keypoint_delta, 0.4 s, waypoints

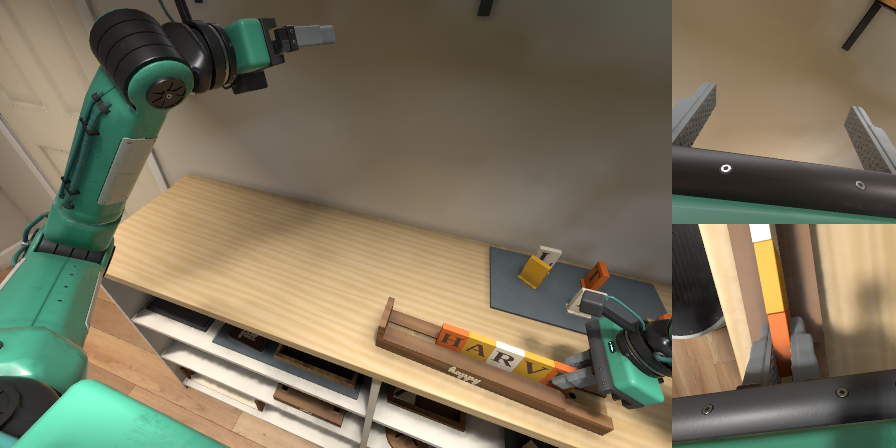R 371 519 213, -32 94 14, 40 0 92, 11. L -57 96 496, 66 7 75, 73 -32 -61, 110. Base. Camera 590, 0 66 75, 100 0 0

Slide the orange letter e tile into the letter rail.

R494501503503500509494500489 L500500500500500500500500500
